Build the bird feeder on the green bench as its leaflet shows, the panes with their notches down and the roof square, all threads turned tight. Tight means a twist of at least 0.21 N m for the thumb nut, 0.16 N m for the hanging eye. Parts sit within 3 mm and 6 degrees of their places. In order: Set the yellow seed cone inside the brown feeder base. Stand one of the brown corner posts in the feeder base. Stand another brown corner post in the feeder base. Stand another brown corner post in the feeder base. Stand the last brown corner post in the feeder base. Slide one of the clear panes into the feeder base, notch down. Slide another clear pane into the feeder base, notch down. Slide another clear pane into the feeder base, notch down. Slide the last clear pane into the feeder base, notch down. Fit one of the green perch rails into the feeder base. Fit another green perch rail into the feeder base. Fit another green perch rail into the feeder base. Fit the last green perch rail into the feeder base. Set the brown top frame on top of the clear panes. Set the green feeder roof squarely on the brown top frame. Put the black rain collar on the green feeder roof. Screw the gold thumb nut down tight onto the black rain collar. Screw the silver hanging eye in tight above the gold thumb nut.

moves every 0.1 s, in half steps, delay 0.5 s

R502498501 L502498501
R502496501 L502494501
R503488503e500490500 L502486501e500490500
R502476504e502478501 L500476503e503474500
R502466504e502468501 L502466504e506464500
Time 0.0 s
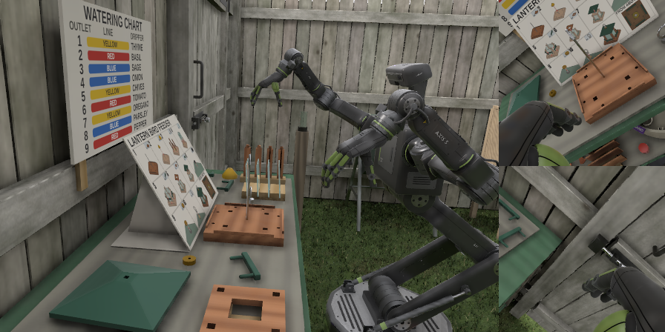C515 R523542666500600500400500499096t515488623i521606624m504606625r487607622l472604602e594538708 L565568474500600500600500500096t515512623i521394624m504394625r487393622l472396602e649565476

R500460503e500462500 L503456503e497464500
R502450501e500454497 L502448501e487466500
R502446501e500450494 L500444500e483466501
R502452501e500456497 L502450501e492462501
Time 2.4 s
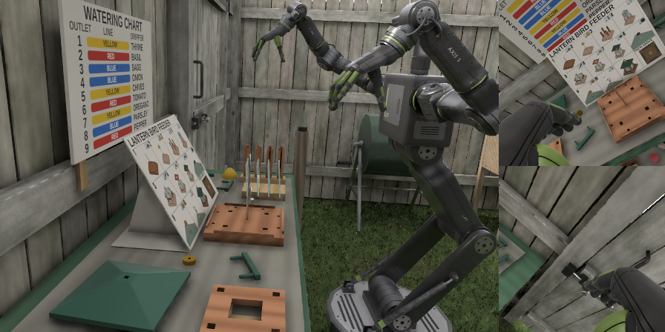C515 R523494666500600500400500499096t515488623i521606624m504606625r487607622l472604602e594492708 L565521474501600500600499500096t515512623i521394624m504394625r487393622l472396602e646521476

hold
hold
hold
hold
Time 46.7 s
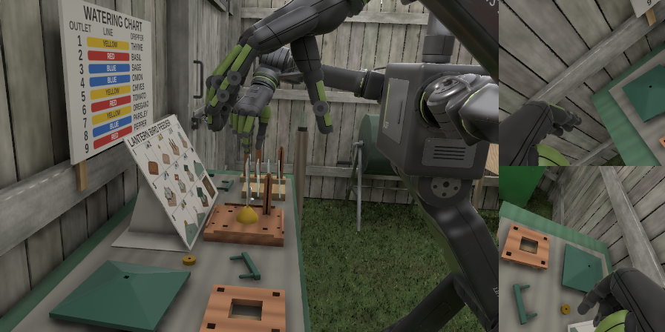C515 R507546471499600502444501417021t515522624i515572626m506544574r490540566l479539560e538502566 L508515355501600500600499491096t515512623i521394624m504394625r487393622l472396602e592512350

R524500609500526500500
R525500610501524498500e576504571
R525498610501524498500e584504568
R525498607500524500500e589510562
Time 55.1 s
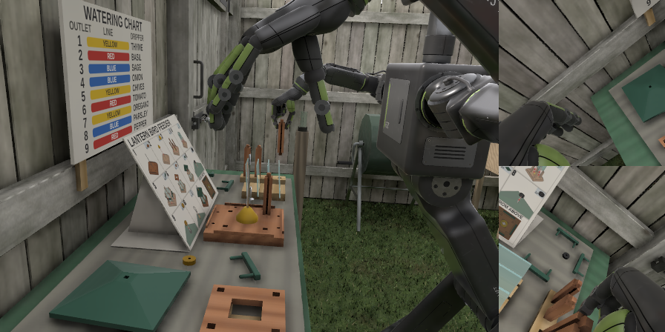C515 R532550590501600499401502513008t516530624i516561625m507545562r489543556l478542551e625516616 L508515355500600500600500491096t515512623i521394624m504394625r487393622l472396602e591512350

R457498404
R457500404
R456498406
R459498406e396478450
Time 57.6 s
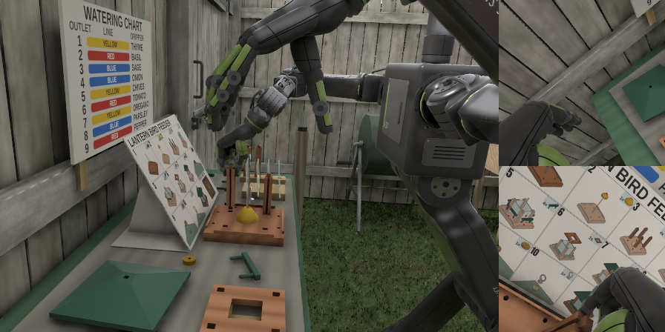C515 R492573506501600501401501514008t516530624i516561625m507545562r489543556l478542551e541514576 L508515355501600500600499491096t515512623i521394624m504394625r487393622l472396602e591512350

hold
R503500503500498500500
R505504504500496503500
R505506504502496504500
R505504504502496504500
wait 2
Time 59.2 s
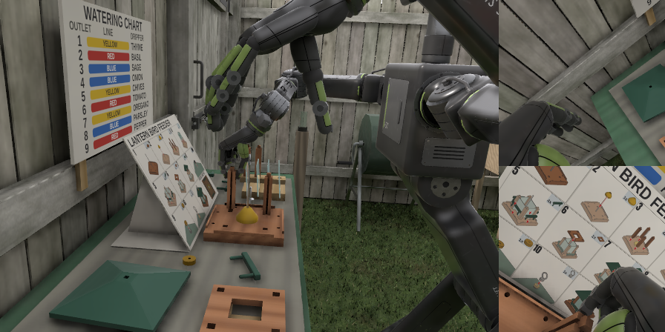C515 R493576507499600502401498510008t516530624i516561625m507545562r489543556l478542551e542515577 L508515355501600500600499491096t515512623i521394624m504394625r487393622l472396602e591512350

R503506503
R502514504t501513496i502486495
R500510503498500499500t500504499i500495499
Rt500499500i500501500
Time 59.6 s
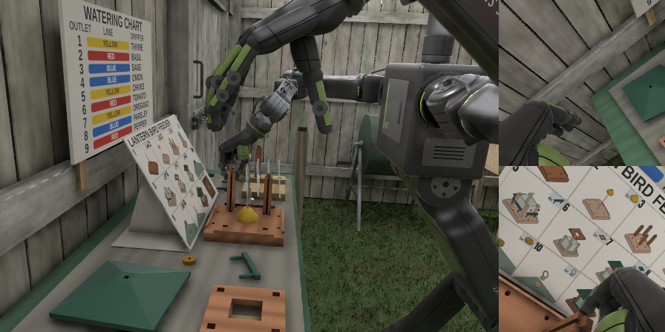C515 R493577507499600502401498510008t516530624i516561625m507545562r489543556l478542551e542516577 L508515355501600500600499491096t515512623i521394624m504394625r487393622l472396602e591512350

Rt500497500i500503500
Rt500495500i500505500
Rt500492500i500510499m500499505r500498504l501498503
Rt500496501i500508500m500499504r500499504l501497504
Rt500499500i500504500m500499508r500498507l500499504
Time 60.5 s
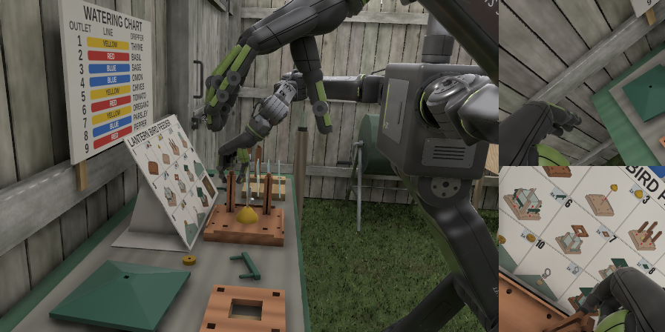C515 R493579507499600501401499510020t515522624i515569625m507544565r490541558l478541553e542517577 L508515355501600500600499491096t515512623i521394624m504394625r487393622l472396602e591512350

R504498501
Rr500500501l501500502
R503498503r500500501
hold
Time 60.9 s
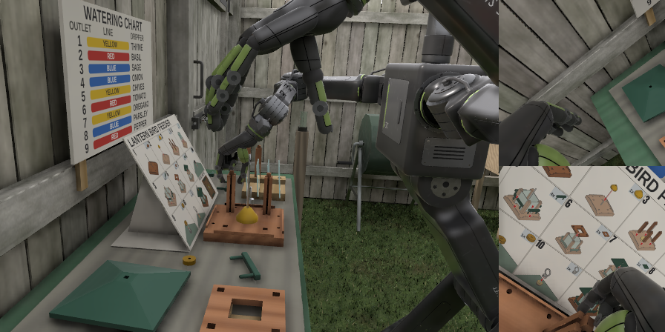C515 R493579507499600501401499510020t515522624i515571625m507544573r490541564l478540556e542517577 L508515355501600500600499491096t515512623i521394624m504394625r487393622l472396602e591512350

Rl500500501
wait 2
R502470501
R502440504e502464504
R503422513500494500500e510454516
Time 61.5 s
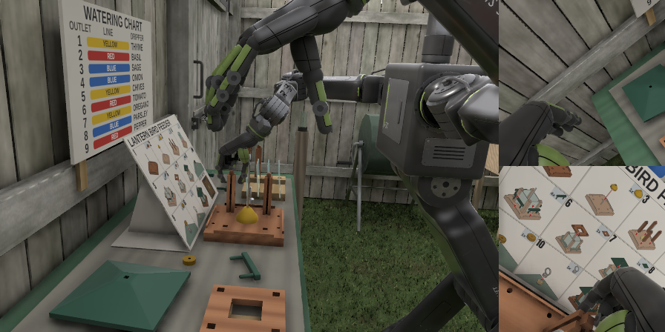C515 R493579507499600501401499510020t515522624i515571625m507543574r490540566l479539559e542517577 L508515355501600500600499491096t515512623i521394624m504394625r487393622l472396602e591512350

R505422525500484500500e523456532
R509442549500474500500
R511470571500466500500
R510486581500462500500
R512494583500462500500
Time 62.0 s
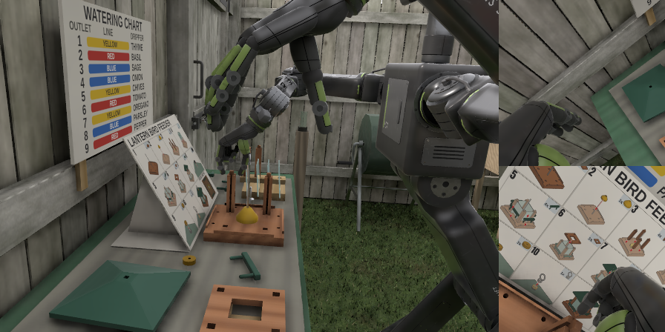C515 R493571507499600501400499510020t515522624i515571625m507543574r490540566l478539559e542514578 L508515355501600500600499491096t515512623i521394624m504394625r487393622l472396602e592512350

R512498583500462500500
R512500583500460500500
R510498581500462500500e566506545
R509498583500462500500e563500537
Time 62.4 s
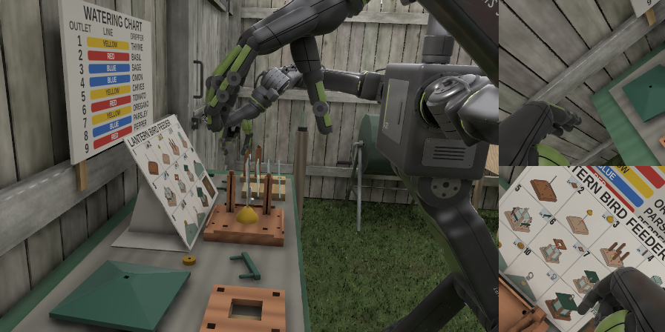C515 R495561519499600501401500489020t515522624i515571625m507543574r490540566l478539559e551508589 L508515355501600500600499491096t515512623i521394624m504394625r487393622l472396602e591512350

R510500584500462500500
R510500584500462500500
R510500584502460501500
R510500584503460500500
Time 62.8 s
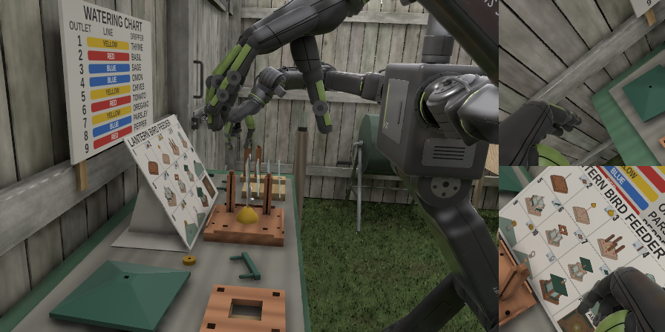C515 R497561536500600501408500460020t515522624i515571625m507543574r490540566l478539559e567510604 L508515355501600500600499491096t515512623i521394624m504394625r487393622l472396602e591512350

R512500583501460498500
R512498583500460500500
R510500581500460500500
R512500583501462498500
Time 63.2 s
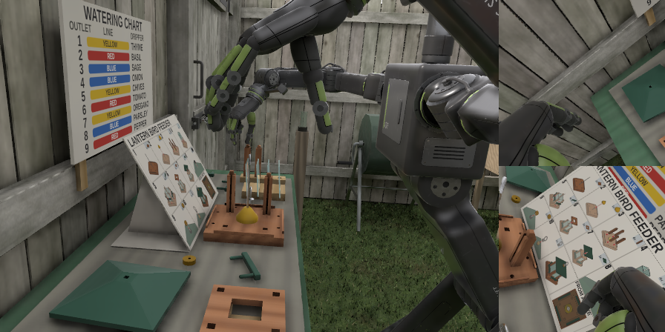C515 R499561556500600500426500433020t515522624i515571625m507543574r490540566l478539559e581512611 L508515355501600500600499491096t515512623i521394624m504394625r487393622l472396602e591512350

R510500581501462498500
R511504580501460498500e475496489
R511510580501460498500
R511516574503462500500
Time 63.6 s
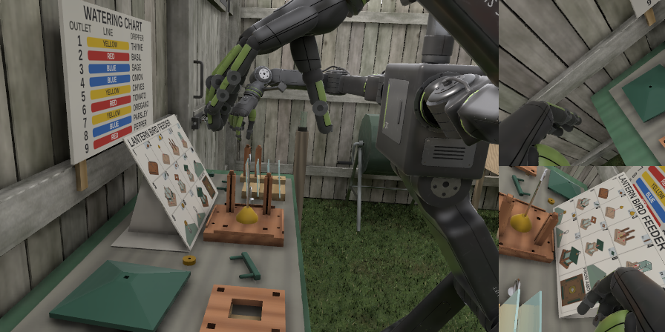C515 R501561571500600500445500416020t515522624i515571625m507543574r490540566l478539559e584514612 L508515355501600500600499491096t515512623i521394624m504394625r487393622l472396602e591512350

R509532557503468500500
R506538536501478498500
R503526518501488498500
hold
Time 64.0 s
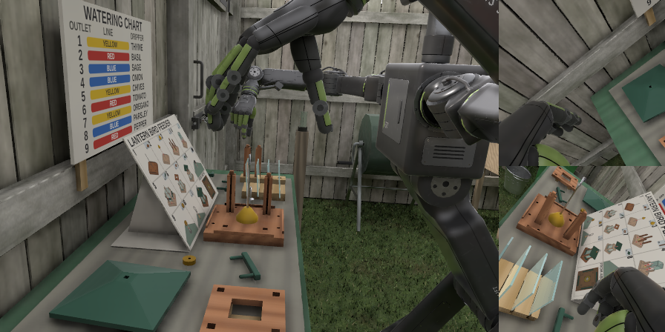C515 R503561589501600499472500404020t515522624i515571625m507543574r490540566l478539559e581515611 L508515355501600500600499491096t515512623i521394624m504394625r487393622l472396602e591512350

hold
R503498500
hold
hold
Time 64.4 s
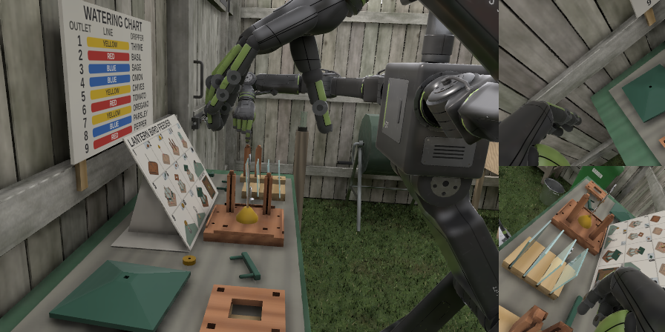C515 R504568600502600500492500400020t515522624i515571625m507543574r490540566l478539559e573517607 L508515355501600500600499491096t515512623i521394624m504394625r487393622l472396602e592511350

hold
R501500498
hold
hold
hold
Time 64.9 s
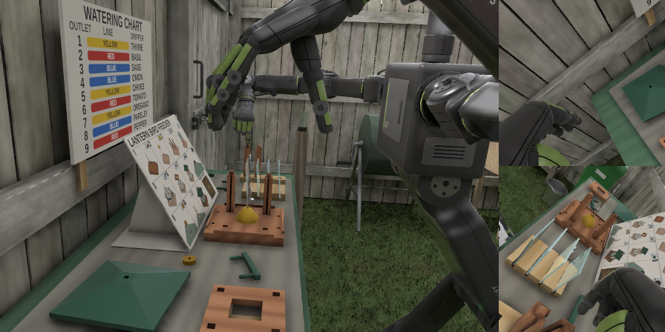C515 R504568600502600500493500400020t515522624i515571625m507543574r490540566l478539559e573517607 L508515355501600500600499491096t515512623i521394624m504394625r487393622l472396602e592511350

R503520500499502502500
R504542498
R503546500
R503538500
R503522500
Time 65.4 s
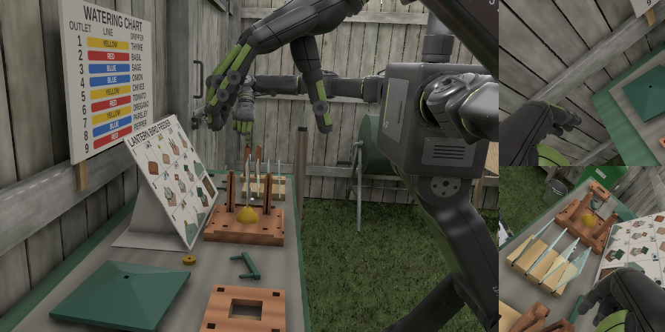C515 R504569600502600500493501400020t515522624i515571625m507543574r490540566l478539559e573517607 L508515355501600500600499491096t515512623i521394624m504394625r487393622l472396602e592511350

hold
hold
Rt500504500i500495500
hold
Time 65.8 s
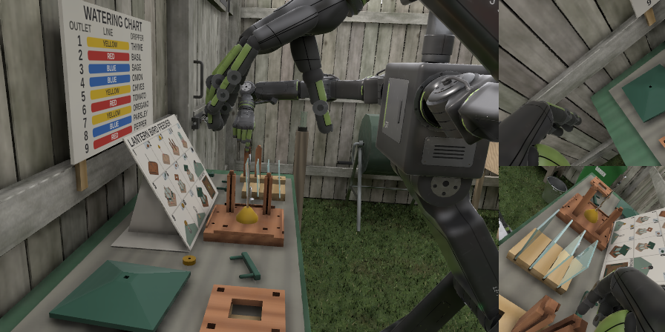C515 R504578600501600500492500400020t515522624i515571625m507543574r490540566l478539559e573521607 L508515355501600500600499491096t515512623i521394624m504394625r487393622l472396602e592511350

Rt500504500i500495500
Rt500504500i500495500
Ri500495500
Rt500504500i500495500
Rt500504500
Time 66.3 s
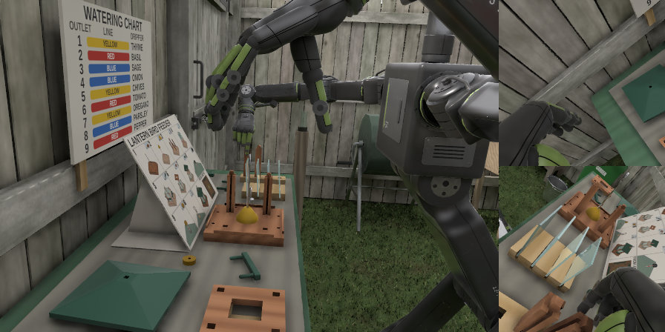C515 R504579599501600500492500400019t515523624i515570626m507543574r490540566l478539559e573522607 L508515355501600500600499491096t515512623i521394624m504394625r487393622l472396602e592511350

Rt500505499i501493498m500500499r500500499
Rt501512496i502487495m500500497r500500497l500500498
Rt501518494i503481493l501500497
Ri503483494m500500497r500500497
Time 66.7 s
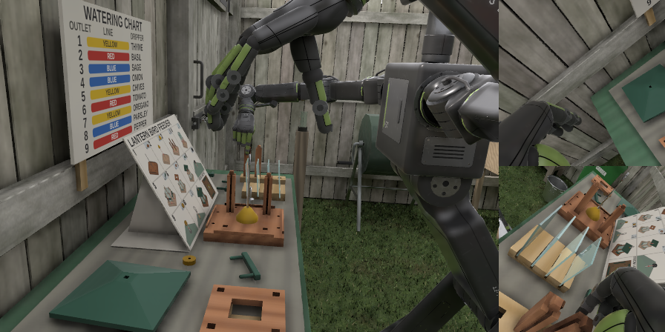C515 R504579600501600500492500400010t515528624i516564626m507543574r490540566l478539559e573522607 L508515355501600500600499491096t515512623i521394624m504394625r487393622l472396602e592511350

Rt502518494i503483494m500500497r500500497l501501498
Rm500500497l501500498
Rm500500497r500500497l500500498
hold
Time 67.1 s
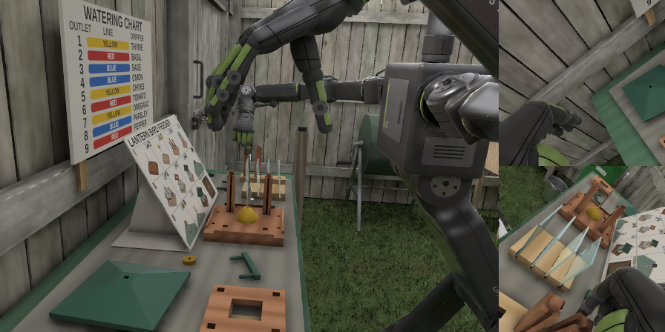C515 R504579600501600500492500400008t515529624i516561625m507543572r490540564l478540558e573522607 L508515355501600500600499491096t515512623i521394624m504394625r487393622l472396602e592511350

Rm500500497r500501497l500500498
hold
Rm500500497r500501498l500501498
hold
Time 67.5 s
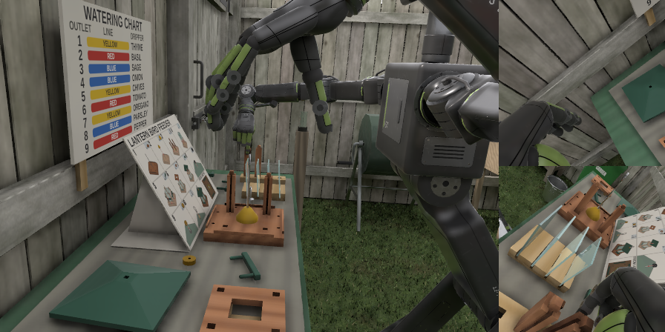C515 R504579600501600500492500400007t515530624i516561625m507544569r490540561l479540555e573522607 L508515355501600500600499491096t515512623i521394624m504394625r487393622l472396602e592511350

hold
R502496501m500501499r500501499l500501499
R502492501
R502482501
R503476500m500501499r500501499
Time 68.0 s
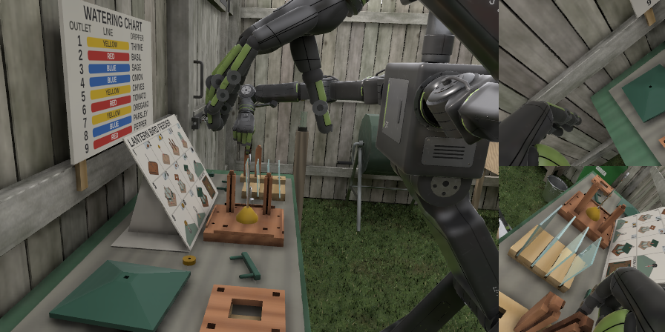C515 R504579600501600500492500400007t515530624i516561625m507544564r490541557l478541552e573522607 L508515355501600500600499491096t515512623i521394624m504394625r487393622l472396602e592511350

R503482500
hold
hold
hold
R503466500e503480503
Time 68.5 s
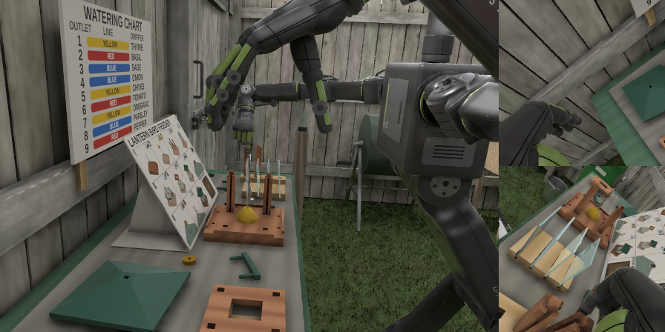C515 R504577600501600500492500400008t515530624i516561625m507545563r490542557l478542551e573521607 L508515355501600500600499491096t515512623i521394624m504394625r487393622l472396602e592511350

R503430500
R503406500
R503398497498500499500
R500396487
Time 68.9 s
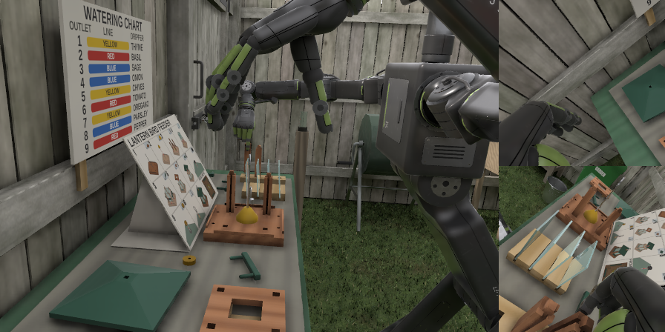C515 R504575600501600500492500400008t515530624i516561625m507545562r490543556l478542551e573520607 L508515355501600500600499491096t515512623i521394624m504394625r487393622l472396602e592511350

R498400472
R495418444500500500500e497468495
R493442418
R492468404
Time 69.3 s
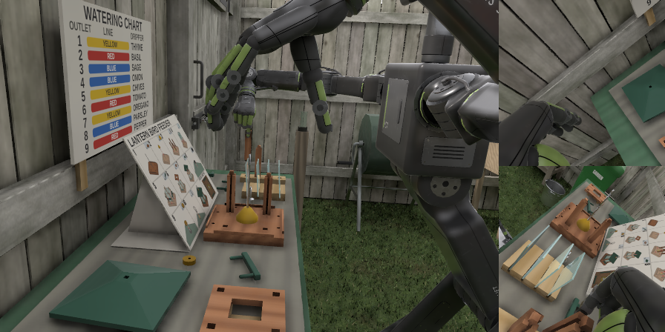C515 R504560600501600500492500400008t515530624i516561625m507545562r490543556l478542551e574515608 L508515355501600500600499491096t515512623i521394624m504394625r487393622l472396602e592512350

R491488396499500502500
R491498393
R491498396e482494487
R491498396e477490484
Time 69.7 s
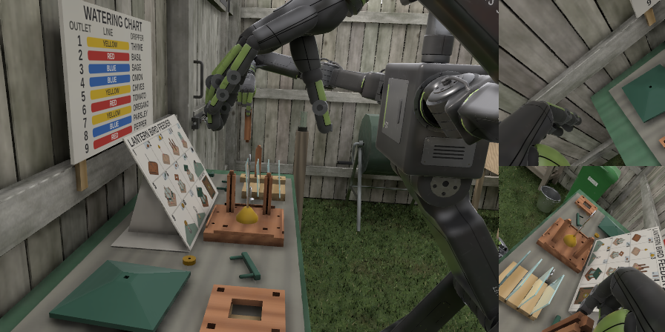C515 R503540588501600500492500400008t515530624i516561625m507545562r490543556l478542551e573507607 L508515355501600500600499491096t515512623i521394624m504394625r487393622l472396602e592511350

R489498394e471492478
R491500393
R491498396
R491498396499502502500
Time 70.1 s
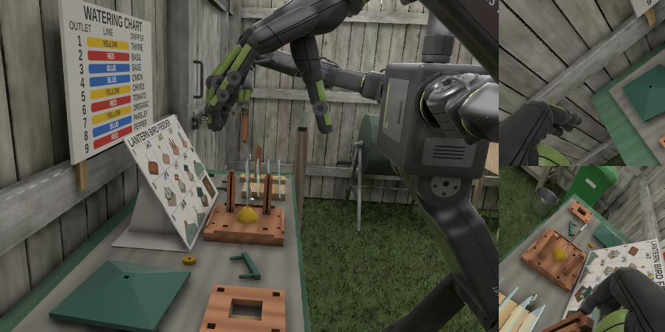C515 R501539568501600500492500400008t515530624i516561625m507545562r490543556l478542551e570508606 L508515355501600500600499491096t515512623i521394624m504394625r487393622l472396602e592512350

R491498396e460488461
R491498396 Le500500500
R491498396
R491498396
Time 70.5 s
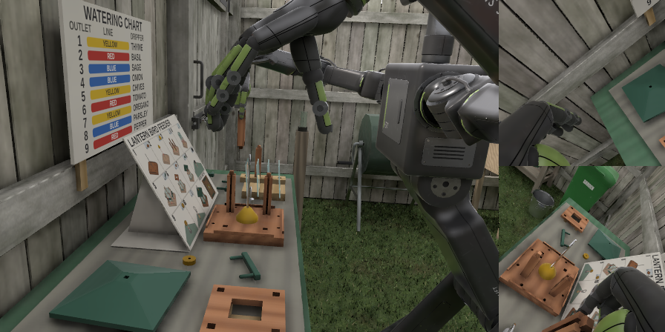C515 R498539542501600500492500400008t515530624i516561625m507545562r490543556l478542551e561505599 L508515355501600500600499491096t515512623i521394624m504394625r487393622l472396602e591512350

R491500399
R491500399e456488432
R491504399
R491518401500500503500
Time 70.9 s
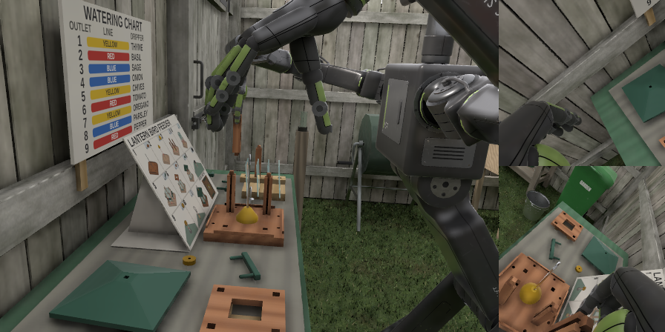C515 R495539519501600501491501400008t515530624i516561625m507545562r490543556l478542551e552503589 L508515355501600500600499491096t515512623i521394624m504394625r487393622l472396602e592512350

R494540411t503517495
R496568436e478528455
R498588462e483538470
R502600486e489548485
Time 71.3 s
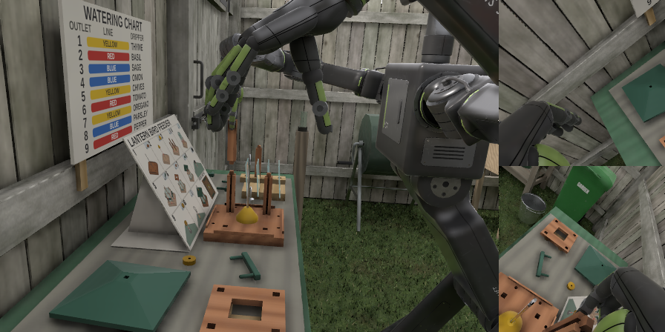C515 R492539499501600501491501400008t515530624i516561625m507545562r490543556l478542551e544501579 L508515355501600500600499491096t515512623i521394624m504394625r487393622l472396602e591512350

R503598500e494550495
R503582503
R503560503
R502532501
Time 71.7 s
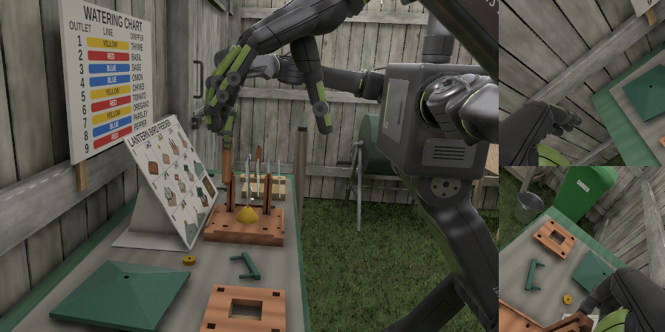C515 R491551481500600502491502400008t517530624i516561625m507545562r490543556l478542551e537504565 L508515355501600500600499491096t515512623i521394624m504394625r487393622l472396602e592512350

hold
hold
hold
hold
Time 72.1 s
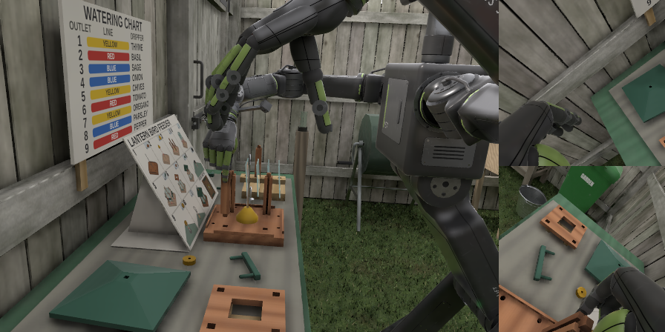C515 R490572480500600501491501400008t517530624i516561625m507545562r490543556l478542551e536516564 L508515355501600500600499491096t515512623i521394624m504394625r487393622l472396602e592512350

hold
R503496503
hold
R503496503
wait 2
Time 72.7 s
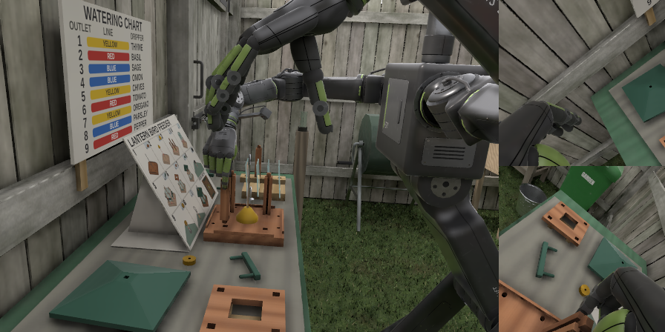C515 R490573480500600501491501400008t517530624i516561625m507545562r490543556l478542551e536517564 L508515355501600500600499491096t515512623i521394624m504394625r487393622l472396602e592512350

R503502503500498500500
R505504504500494500500
R506506502499492502500
R504506501499494502500
R503504503500496500500
Rt500518495
hold
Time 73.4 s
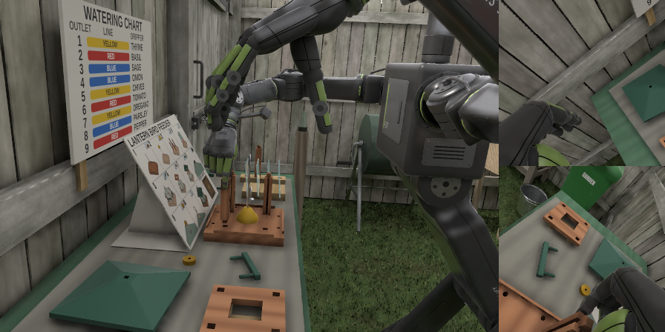C515 R491574480500600501493501400008t517530624i516561625m507545562r490543556l478542551e536517564 L508515355501600500600499491096t515512623i521394624m504394625r487393622l472396602e592512350

hold
R503498500
R503500500
R502506501
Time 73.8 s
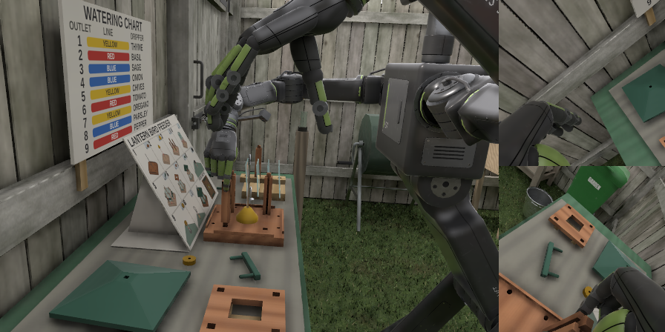C515 R491575480499600501496501400008t517530624i516561625m507545562r490543556l478542551e536519564 L508515355501600500600499491096t515512623i521394624m504394625r487393622l472396602e592512350

R502510501
hold
R503500503
hold
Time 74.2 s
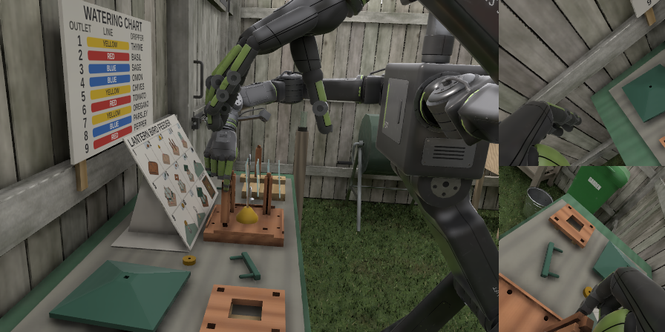C515 R491575480499600501496501400008t515530624i516561625m507545562r490543556l478542551e536519563 L508515355501600500600499491096t515512623i521394624m504394625r487393622l472396602e592512350

Rt502518494
hold
hold
R502502501500504500500
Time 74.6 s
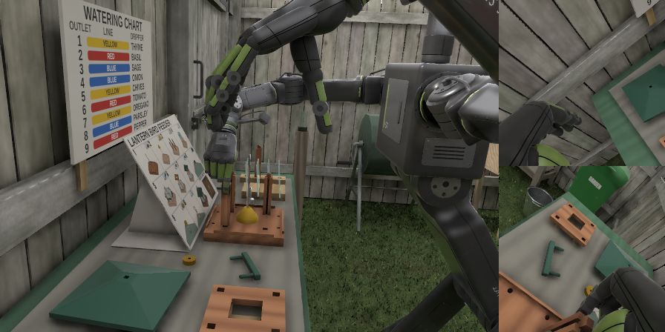C515 R491577480499600501496501400008t516531624i516561625m507545562r490543556l478542551e536520563 L508515355501600500600499491096t515512623i521394624m504394625r487393622l472396602e592512350

R503504503500506500500
R504506501500506500500
R504506501t502513496i502486496
R503502503499502502500t500504499i500495499
Rt500499500i500501500
R502500501t500497500i500503500
Rt500495500i500505500
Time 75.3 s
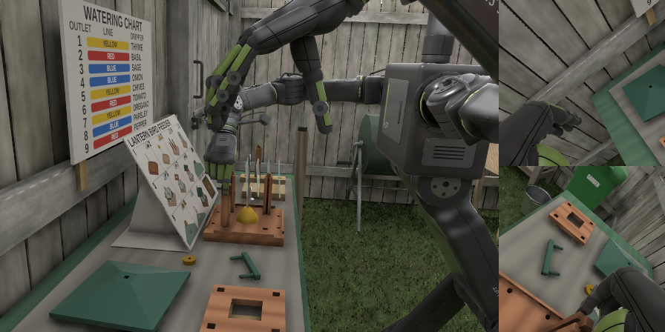C515 R491578480500600501493501400008t516531624i516562625m507545562r490543556l478542551e536520564 L508515355501600500600499491096t515512623i521394624m504394625r487393622l472396602e592512350

Rt500492500i500509500m500499505r500500503l501498502
Rt499495500i499506500m500499506r500499504l501498503
Rm499500506r500498507l501498506
Rm499500506r500499504
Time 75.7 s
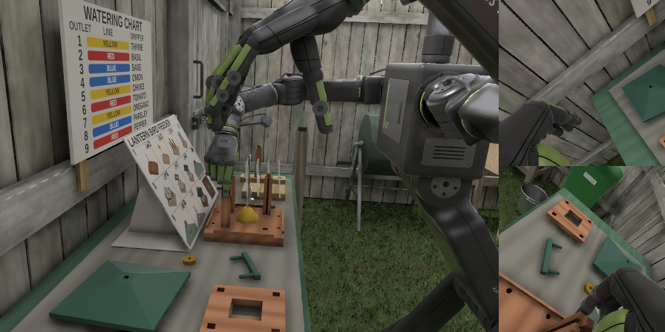C515 R491578480499600501492500400010t516529624i516563626m507545562r490543556l478542551e536520564 L508515355501600500600499491096t515512623i521394624m504394625r487393622l472396602e592512350

Rm500500502r499501503l500500503
Rm500500502r500500502l500500502
Rm500500502r500500502l500500502
R503498503
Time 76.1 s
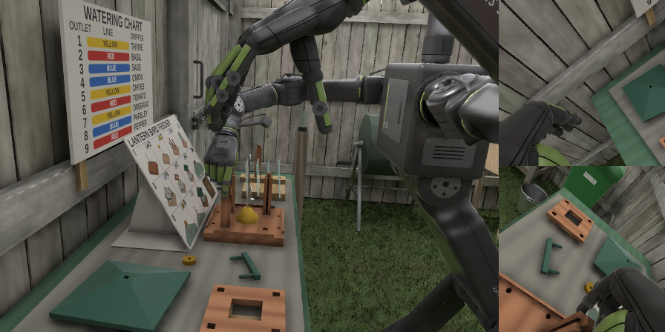C515 R491579480499600501492500400021t515522624i515571626m507544568r490542559l479540554e536520564 L508515355501600500600499491096t515512623i521394624m504394625r487393622l472396602e592512350

Rm500500502r500499501
Rr500499501
Rm500499501
hold
hold
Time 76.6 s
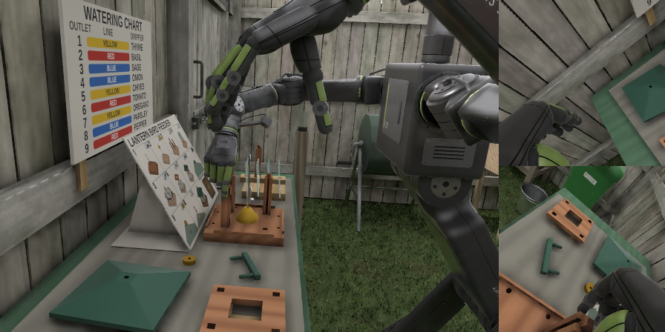C515 R491578480499600501492500400021t515522624i515572626m506544572r490541565l479539559e536520564 L508515355501600500600499491096t515512623i521394624m504394625r487393622l472396602e592512350

R503470503
R503440505500502500500e499462502
R506422515500506500500e506448515
R508420530500514500500
R514442561500524500500
R518470591500534500500
R521490603498538499500e553476586
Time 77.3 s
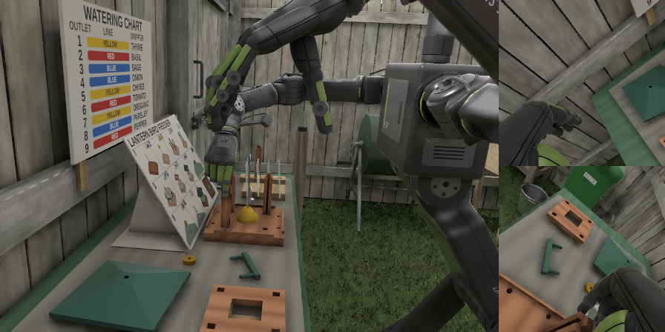C515 R491574480499600500492500400020t515522624i515571626m506543574r490540566l479539559e536516565 L508515355501600500600499491096t515512623i521394624m504394625r487393622l472396602e592511350

R522496605498538499500
R522498605501538498500
R523498603501538498500
R522498602498538499500e571492565
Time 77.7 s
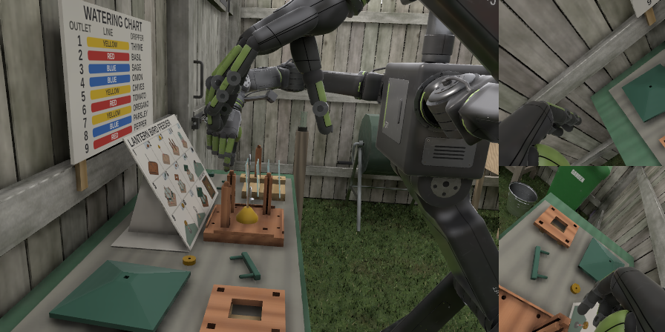C515 R493561490499600501478501403020t515522624i515571626m506543574r490540566l479539559e543508578 L508515355501600500600499491096t515512623i521394624m504394625r487393622l472396602e592511350

R522498605500538500500e575496560
R522500605501536498500e574498552
R522500605501536498500
R522498605500538500500
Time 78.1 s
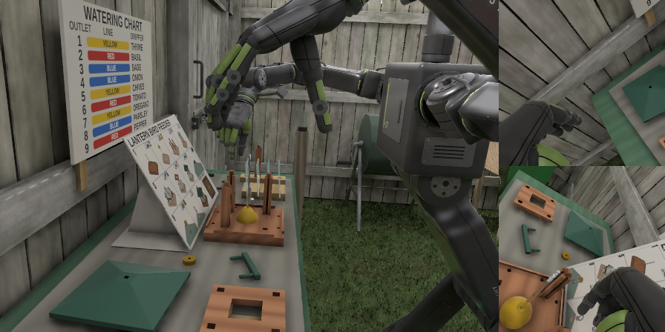C515 R497560512499600501450501413020t515522624i515571626m506543574r490540566l479539559e557505595 L508515355500600500600500491096t515512623i521394624m504394625r487393622l472396602e592511350

R522498605500538500500
R523498603500538497500
R522500605500538497500
R521500603500538500500
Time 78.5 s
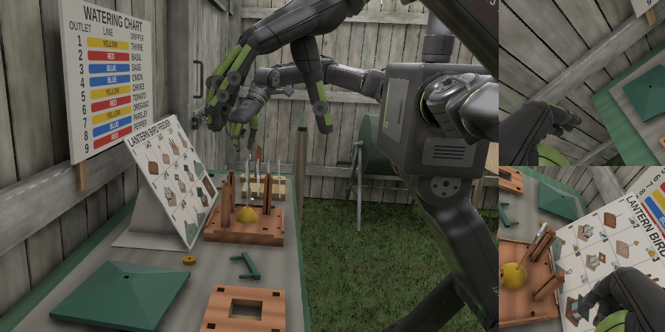C515 R502561535500600500428500431020t515522624i515571626m506543574r490540566l479539559e574505607 L508515355501600500600499491096t515512623i521394624m504394625r487393622l472396602e592512350

R522500605500538500500
R522498605501538498500
R522500605501538498500
R522506602501538498500
